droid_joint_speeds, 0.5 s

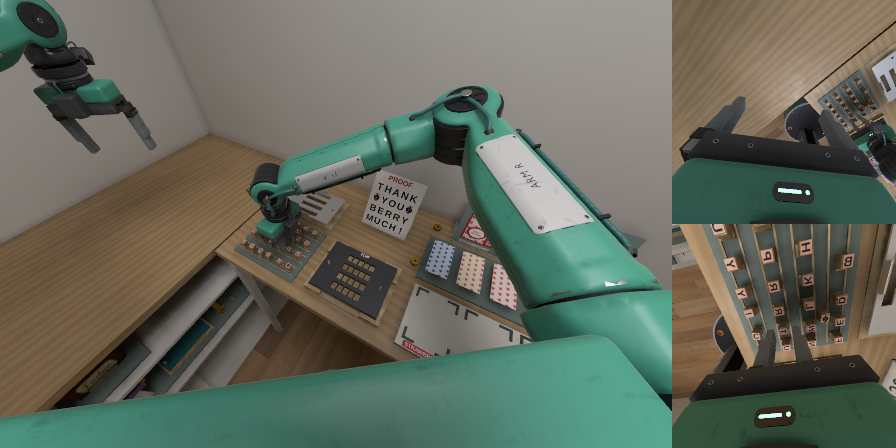R joints 98 4 -111 93 -83 70 33, 515 86 50, 0 0 -100, 80 -59 0, 25. L joints 116 53 -104 80 104 -99 26, 645 413 298, 0 0 -100, 0 -100 0, 110. Torso joints 642. Camera 133 -7 563, 64 -8 -76, -12 -99 0

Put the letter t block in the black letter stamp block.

[-0.04, -0.01, -0.03, -0.01, -0.04, -0.03, 0.03, 0.77, 0.00, 0.00, 0.00, 0.00, 0.00, 0.00, 0.00, 0.00, 0.000]
